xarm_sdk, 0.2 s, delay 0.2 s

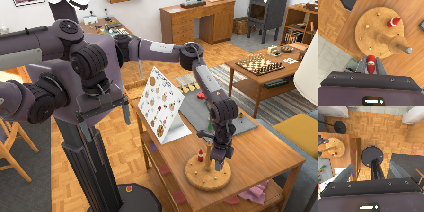R 293 -166 1242, 0 0 -100, -50 -87 0, 110. L 557 120 897, -1 1 -100, 11 99 0, 26. Base. Camera 690 -515 1651, -43 70 -57, 88 47 -9
right.set_servo_cartesian([292.5, -166.1, 1241.9, 179.9, 0.0, -29.9])
right.set_gripper_position(850)
left.set_servo_cartesian([556.8, 119.9, 897.2, 179.7, -0.4, 173.7])
left.set_gripper_position(204)
base.move(0.0, 0.0, 0.0)

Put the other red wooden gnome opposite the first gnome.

right.set_servo_cartesian([292.3, -164.9, 1241.9, 179.8, 0.0, -29.9])
left.set_servo_cartesian([557.7, 116.7, 852.2, 180.0, -0.3, 179.8])
left.set_gripper_position(0)
base.move(0.1, 0.1, 0.0)
